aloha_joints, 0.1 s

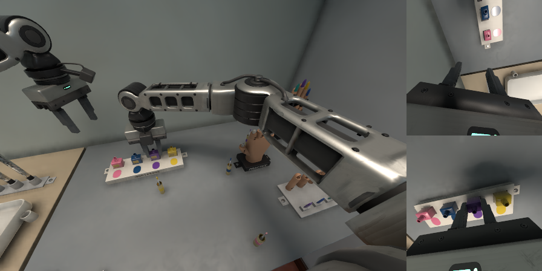R joints 89 0 -94 65 91 -86 -114, 483 55 47, 0 1 -100, 0 -100 -1, 30. L joints 96 35 -80 71 90 -104 100, 539 229 173, 1 0 -100, -90 44 -1, 56. Torso joints 304. Base. Head -16 41. Camera 119 -24 406, 73 -21 -65, -27 -96 0
[1.678, 0.614, -1.393, 1.237, 1.575, -1.822, 1.750, 0.51, 1.562, -0.008, -1.642, 1.140, 1.594, -1.496, -1.992, 0.27, 0.304, 0.000, 0.000, 0.000, -0.278, 0.709]

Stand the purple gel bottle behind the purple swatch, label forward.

[1.677, 0.608, -1.395, 1.220, 1.574, -1.822, 1.740, 0.51, 1.524, -0.023, -1.666, 1.112, 1.572, -1.470, -2.001, 0.00, 0.303, 0.000, 0.000, 0.000, -0.277, 0.709]
